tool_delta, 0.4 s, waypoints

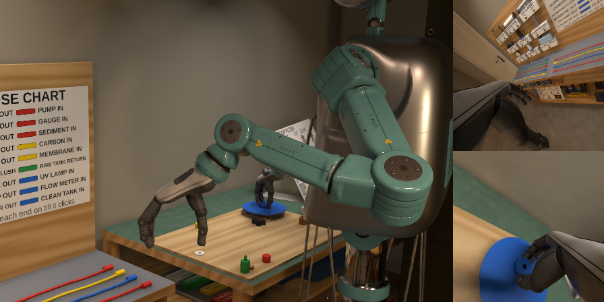R 156 609 2000, 0 100 0, -47 0 88, 32, tips 15 23 124, 24 70 125, 6 70 125. L -79 379 1006, 0 100 -1, 100 0 8, 77, tips 15 -1 124, 24 -93 126, 7 -93 126. Base. Camera 658, 1 21 98, 100 -3 0

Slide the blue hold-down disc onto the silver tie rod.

R498500413500500490484t501514497i499493499m500494498 L500500500500500500499t500500500i500499500m500500500 B500500500
